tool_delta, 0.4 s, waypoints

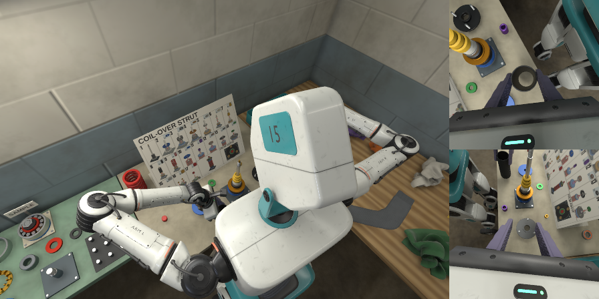R 279 824 641, -53 82 -22, -39 0 92, 56. L 15 957 387, 41 91 10, 25 0 -97, 58. Base. Camera 1856, 2 80 61, 100 -2 0

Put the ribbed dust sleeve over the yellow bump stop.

R500500500 L521488451500500499490
